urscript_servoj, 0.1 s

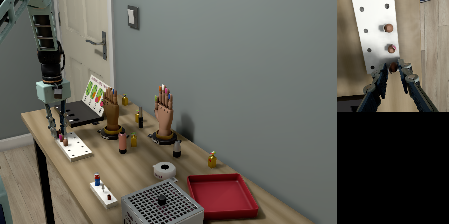R joints -44 53 17 89 -21 41 -28, 338 456 43, 0 0 -100, -99 -16 0, 23. Torso joints 402. Base. Camera 65 -604 575, 53 75 -40, 82 -57 3
servoj([-0.7731, 0.9260, 0.2968, 1.5618, -0.3712, 0.7085, -0.4923])
rq_move(212)
set_torso([0.402])
set_base([0.000, 0.000, 0.0000])

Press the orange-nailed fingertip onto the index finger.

servoj([-0.7743, 0.9248, 0.2965, 1.5646, -0.3712, 0.7069, -0.4906])
rq_move(254)
